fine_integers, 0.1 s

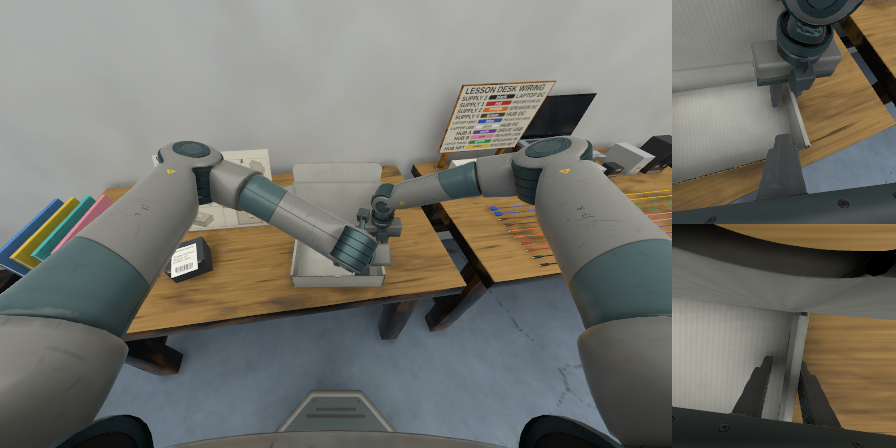R 621 -143 19, 0 0 -100, -1 -100 0, 34. L 501 -96 145, 46 -24 -85, -12 -97 21, 0. Base. Head 0 47. Camera 136 -1 698, 68 0 -73, 0 -100 0
62137,-14306,1920,31409,-84,-58,3384,50149,-9562,14484,28128,-943,7148,0,0,0,0,5,8187

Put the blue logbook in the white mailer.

62174,-14332,1817,31403,-92,-70,3384,48267,-3474,17841,29440,-550,5148,24,-10,7,1,-1,8188
